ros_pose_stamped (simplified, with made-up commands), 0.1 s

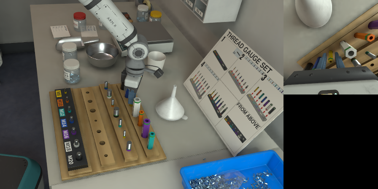R 681 106 56, 0 0 -100, -15 -99 0, 27. Base. Camera 694 -756 782, 2 77 -63, 99 6 10
pose: {position: {x: 0.6813, y: 0.1056, z: 0.0561}, orientation: {x: -0.997, y: 0.077, z: 0.000, w: 0.002}}
gripper: {position: 0.0266}
base: {forward: 0.0000, left: 0.0000, turn_left: 0.000}

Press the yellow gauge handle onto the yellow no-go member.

pose: {position: {x: 0.6806, y: 0.1056, z: 0.0557}, orientation: {x: -0.997, y: 0.077, z: 0.000, w: 0.002}}
gripper: {position: 0.0000}
base: {forward: 0.0001, left: 0.0000, turn_left: 0.000}
